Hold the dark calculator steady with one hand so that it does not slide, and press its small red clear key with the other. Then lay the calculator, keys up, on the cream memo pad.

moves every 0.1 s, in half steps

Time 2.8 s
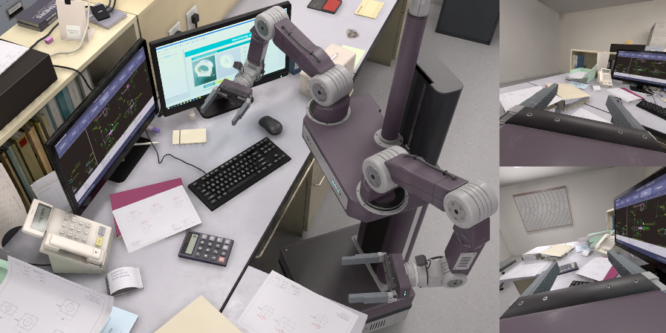C548 R462821599454507411411493545110e509757641 L552816438400507497498513599110e617749447

L500500500500500500460
R497506482501500496500 L492504504501502498460
R492514453502502492500 L480508508499508496460
R489524423506504489500 L468512513499512496460
R487530403509504486500 L462518515498514493460
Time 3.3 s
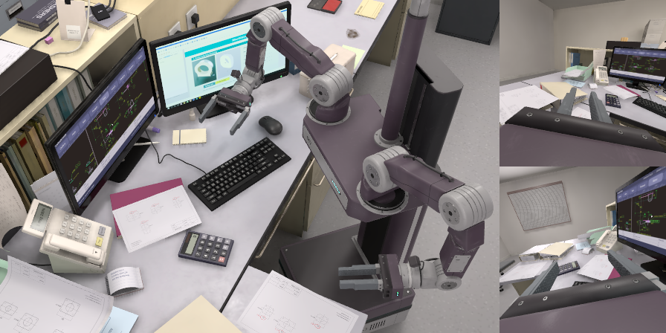C548 R460825587453512413412497547110e505756637 L548818441401510503504514599019e613749445

R486532394510504482500 L456522519498516493469
R487534393513504479500 L453522523499518491500
R488536395516502476500 L450522524499520491500
R490538396519500473500 L450524524497520491500
R490536400523502469500 L448524523497518491500
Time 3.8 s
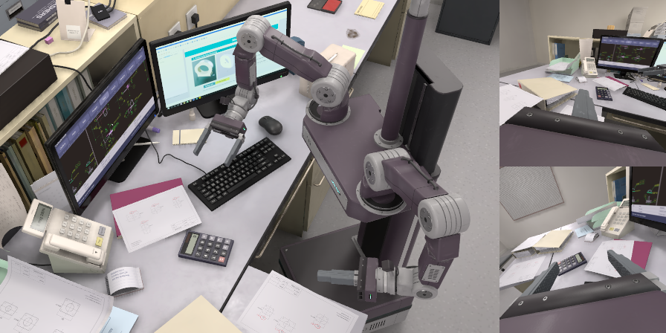C548 R457835558456534417413509549110e494749616 L534825446404518520523515596000e600750439

R492534409524502470500 L448524523497518489500
R495530418524504470500 L450524524497520489500
R494526429524506470500 L450522526497520491500
R496524436524510470500 L450524526497518491500
R496522442526512473500 L450524524497518491500
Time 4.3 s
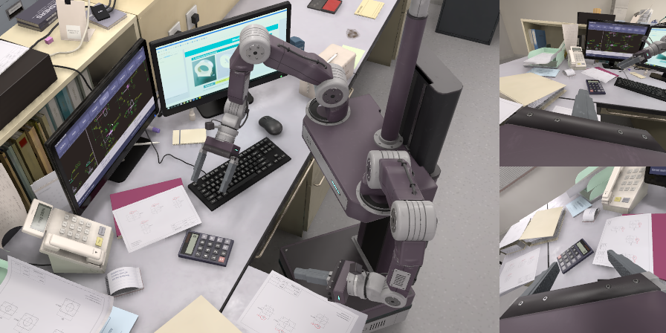C548 R455843538466562430421521557110e495740589 L520832453411527537541514590000e583750437

R495520446525514475500 L450524524497518491500
R493520449524518476500 L450524526497516491500
R494518454526522479500 L450522526497516489500
R495516456525526483500 L450522524497516489500
R495516456523528487500 L450522524497516491500
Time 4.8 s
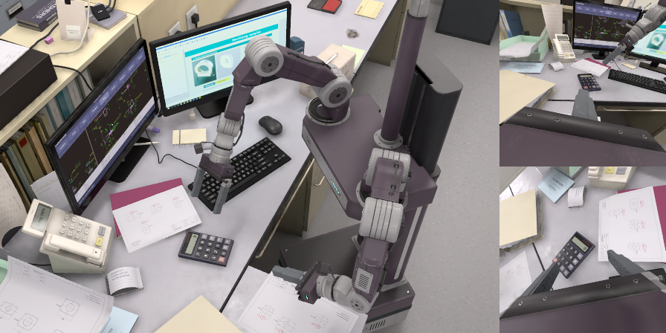C548 R453849524469583453438520576110e502736570 L506839459421536550557511582000e566752439

R497516459522530490500 L450524524497516491500
R494514460520532496500 L450524524497514491500
R491514463517534499500 L450524524497514491500
R492516466516536503500 L450522524497514491500
R490514467515536507500 L452524524497512491500
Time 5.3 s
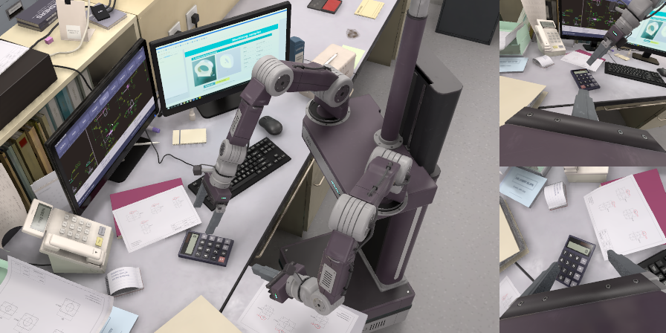C548 R451854514460589479465507594110e507741554 L492846465433544560569507572000e551756444

R488514467511534512500 L453526527496512492500
R485516468508534515500 L453526527496512492500
R486520472507534517500 L455528529498512493500
R487524477506532521500 L458530531498512493500
R485528481503532522500 L462532532498510493500
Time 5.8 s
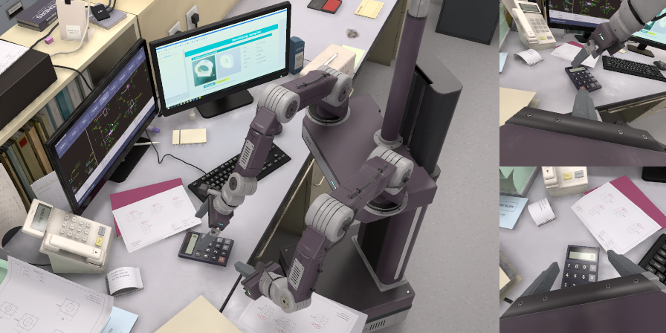C548 R448859506444583501496497600110e512753540 L479854472444550567578503563000e539763450

R486530485501530523500 L465532535498510493500
R485534493500528525500 L470530534497510495500
R485534499500526525500 L476526530497508497500
R489528503499522523500 L483522526499506497500
R492522506498518520500 L489518522499504497500
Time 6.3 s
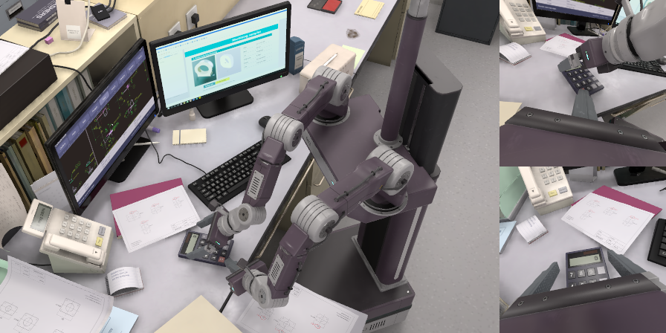C548 R444868504430570516521499598110e515772531 L472862480452553570583500556000e531771455

R496514505499510515500 L495512515498502499500
R499504504500504506500
hold
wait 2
L499498502
hold
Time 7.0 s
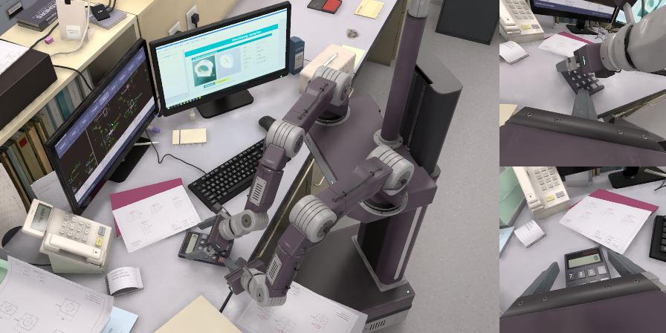C548 R444869504428567518525500597110e516777530 L472863481453553570583500556000e530773456

R501498504
hold
hold
L501500503
R503506503 L499502508
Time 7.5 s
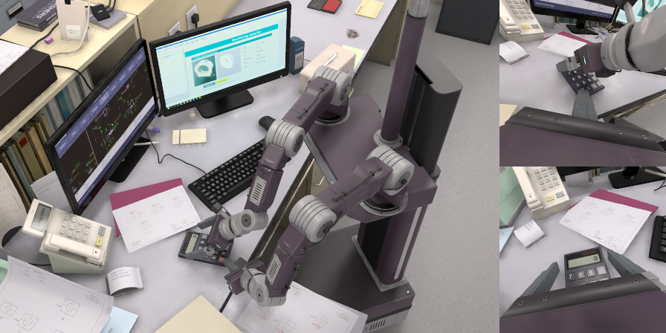C548 R444869505428567518525500597110e516777530 L471863482453553570583500556000e530773456

R505514504 L495506515
R505520504 L492510518
R503522503 L491510520
R501518503 L494508517
R500512500 L496506511
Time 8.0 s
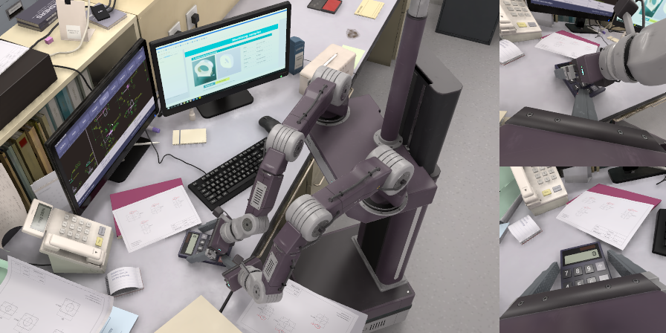C548 R444875505428567519525500597110e516782530 L469866486453553570583500556000e528775458

L498502508
L501500504
R501498503
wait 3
L501496503
hold
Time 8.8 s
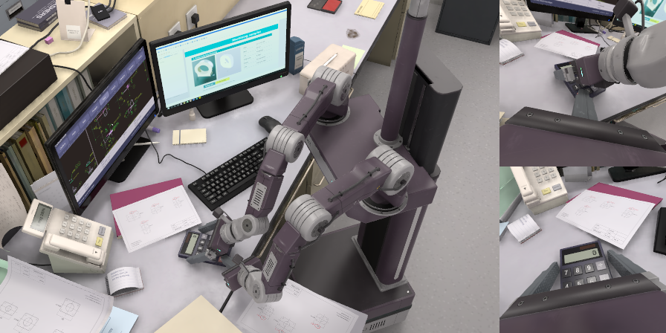C548 R444875505428567518525500597110e516783530 L469866486453553570583500556000e528775459

hold
L501498503
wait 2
R501498503500500500482 L497502510
L493508515
L492512518
L490512518
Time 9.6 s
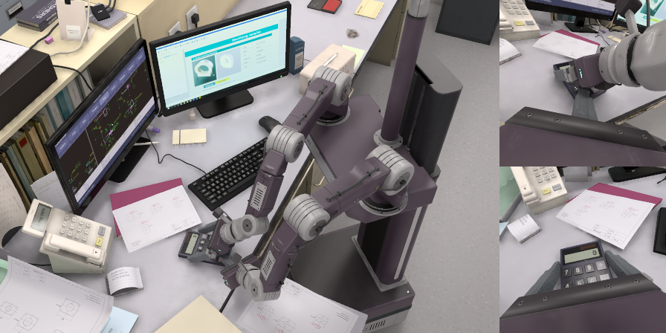C548 R444875505428567519525500597100e516783530 L468867488453553570583500556000e527777460

L491508516
L494506513
hold
hold
hold
L501506503
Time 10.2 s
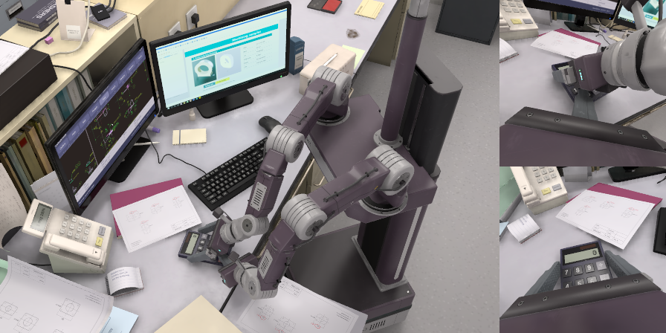C548 R444875505428567519525500597100e516783530 L466870491453553570583500556000e525778461

L501512503500502500500
L501510503
L502506501500500500500
L504496499
L506484494
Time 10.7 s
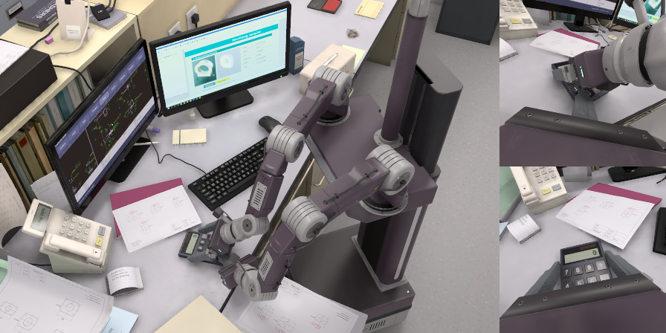C548 R444875505428567519525500597100e516783530 L467870490453552571583500556000e526780461

L516468478
L527458462
L538446449
R501496503 L543438438
R501480503 L546434437
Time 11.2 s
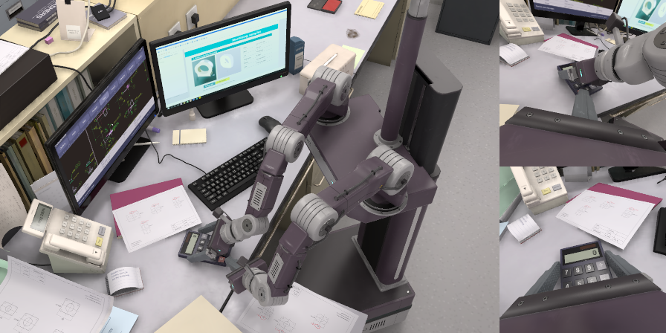C548 R444875505428567519525500597100e516783530 L474859479452553570583500556000e532769455

R501460503 L543434440
R501446503 L537444451
R501438503500500500500 L529458463
R501442503 L514476482
R501452503
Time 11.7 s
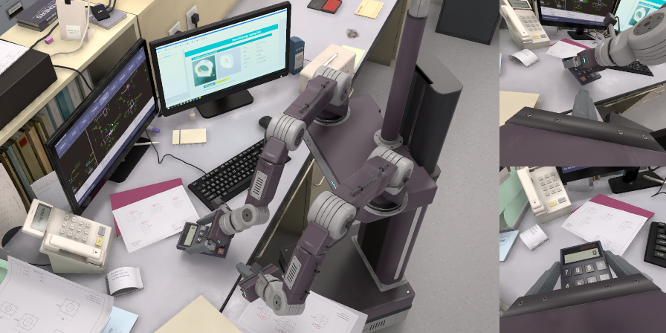C548 R444863505428567518524500597100e517770530 L482847467452553570583500556000e540761450

R501472503 L501498503
hold
hold
hold
R498498527500504500500 L501498503500500500540
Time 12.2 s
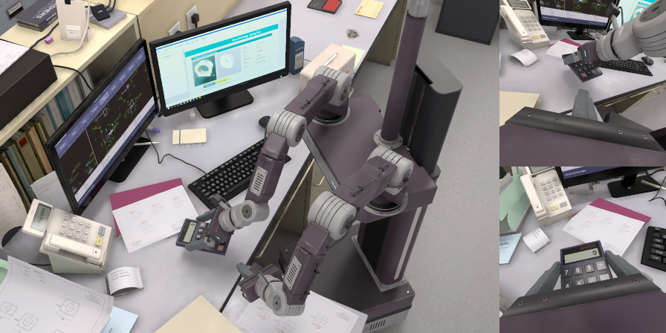C548 R444859505428567519525500597100e517768531 L482847467453553571583500556000e540761450

R493496553500508500500 L501498503500500500540
R489496572500510500500 L501498503500500500540
R487496584500512500500 L501498503498500499540
R486494596500516500500 L501498503498500499540
R487494605500518500500 L501496503500500500540
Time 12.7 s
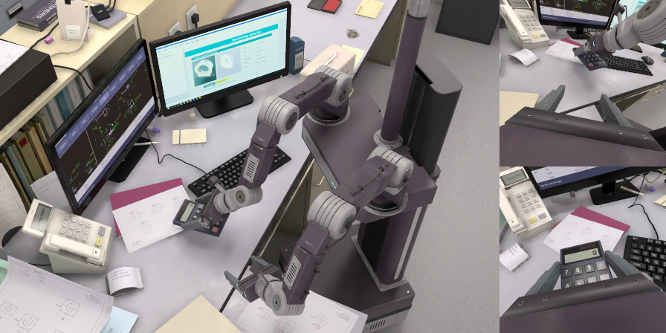C548 R441858527430567526535500594100e512761536 L482847467453553571583500555093e540761450

R485496611500518500500 L499498502500500500530
R484496613502516501500
R484494613502516501500 L501498503
R486494613501516498500
R484494613500516500500
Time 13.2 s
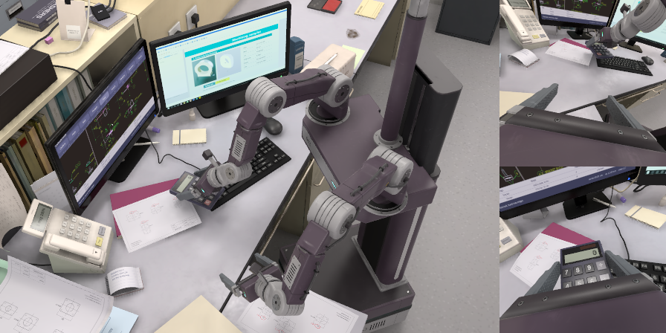C548 R436858556435567536548500588100e503755548 L482847467453553571583500555110e540761450

R484496613500516500500
R484496613502516501500
R486496613502516501500
R485494611500514500500
R485494611500512500500
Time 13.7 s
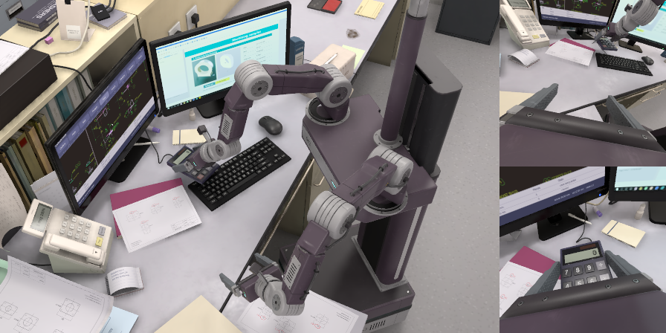C548 R431857586441567544559500580100e494752563 L482847467453553571583500555110e540761450

R485496611500512500500
R485502611502512501500
R484510608501512503500
R485520604499510502500
R487530599500508500500
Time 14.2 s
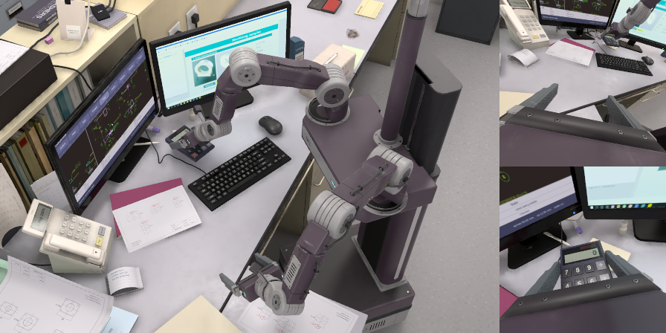C548 R426860615445567550567500574100e488754582 L482847467453553571583500555110e540761450

R487534591
R489534579502504501500
R492532565
R493530548
R495528536
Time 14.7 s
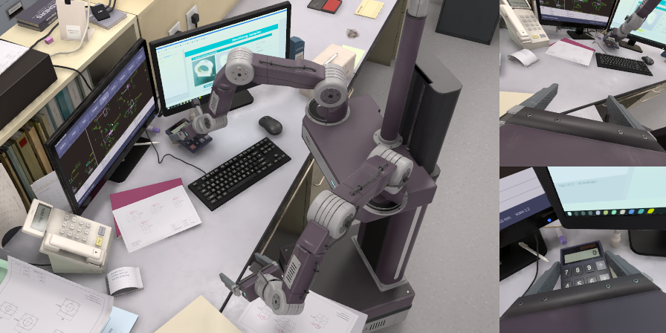C548 R424869632447567552569499572100e484764595 L482847467453553570583500555110e540761450

R497524522
R498516512
R500506506
hold
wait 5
L503498499
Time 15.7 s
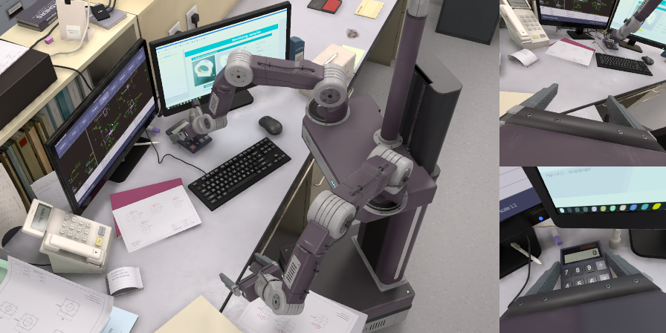C548 R423873636446567552569500572100e484769598 L482847467453553570583500555110e540761450

hold
hold
hold
R502500501500500500511
hold
hold
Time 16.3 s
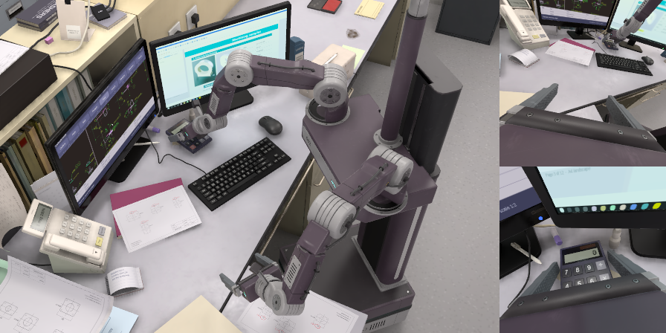C548 R423873636446567551569500572110e484769598 L482847467453553570583500555110e540761450

hold
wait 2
R508484494
R514466488
R524446478
R533438471
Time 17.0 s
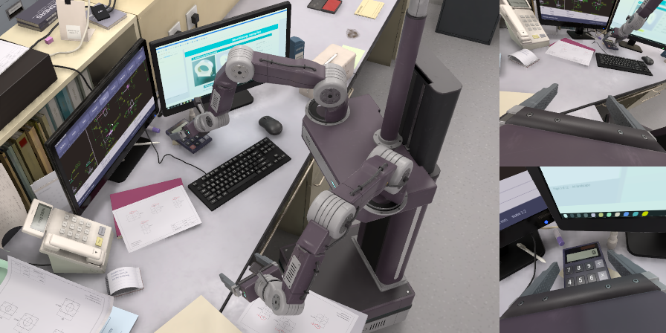C548 R425869634446567551569500572110e485762596 L482847467453553571583500555110e540761450

R540434462
R543436459
R540444462
R533456471500502500500
R519474485
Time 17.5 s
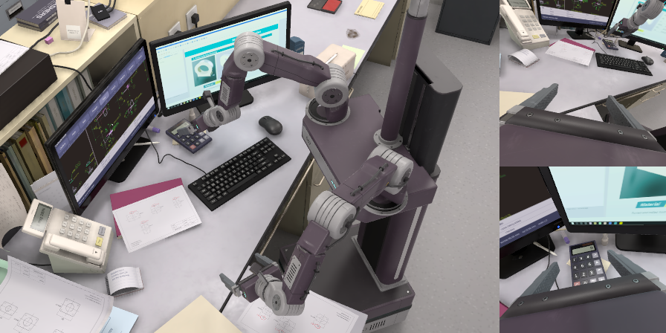C548 R436852623446567551569500572110e492746589 L482847467453553571583500555110e540761450

hold
R502500501
hold
hold
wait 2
R503498499
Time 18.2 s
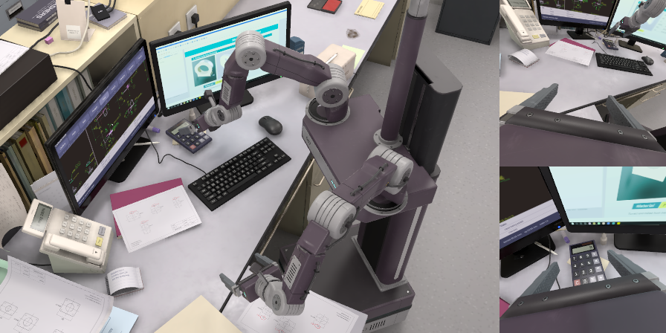C548 R437851623447567552569500572110e492744588 L482847467453553570583500555110e540761450

hold
hold
hold
hold
hold
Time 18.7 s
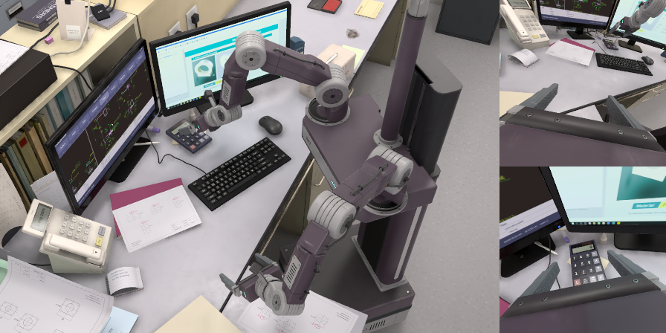C548 R437851622447567552569500572110e492744588 L482847467453553571583500555110e540761450

hold
hold
hold
hold
hold
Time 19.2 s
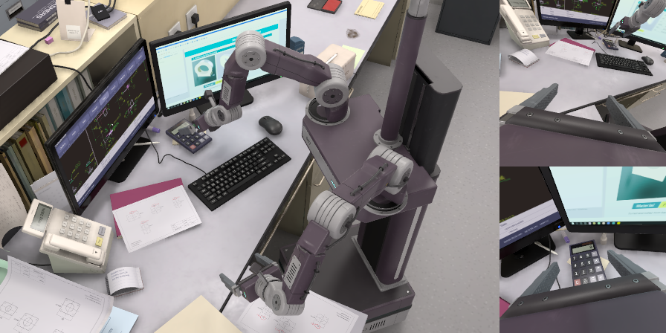C548 R437851622447567552569500572110e492744588 L482847467453553571583500555110e540761450

done
